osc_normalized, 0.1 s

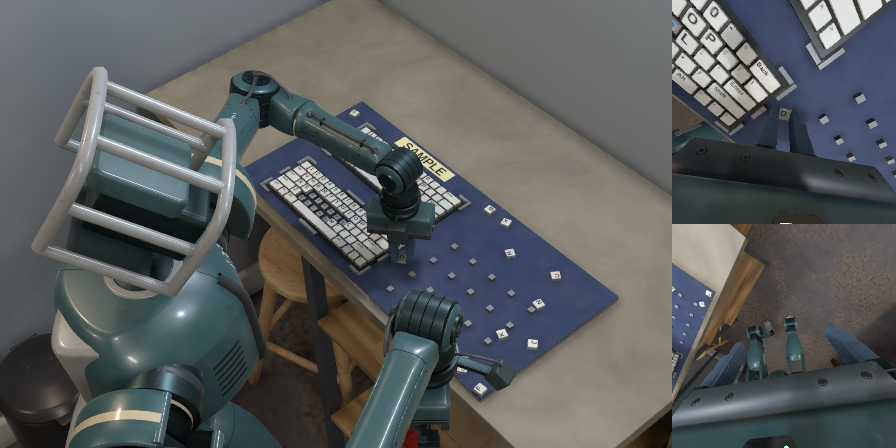R 390 -146 289, 0 0 -100, 0 -100 0, 110. L 350 368 26, 0 0 -100, 98 -19 0, 15. Base. Camera 385 -846 1395, -8 68 -72, 100 4 -7

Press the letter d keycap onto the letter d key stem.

[0.000, 0.000, 0.000, 0.000, 0.000, 0.000, -1.00, 0.000, 0.000, 0.000, 0.000, 0.000, 0.000, 0.79, 0.000, 0.000, 0.000]
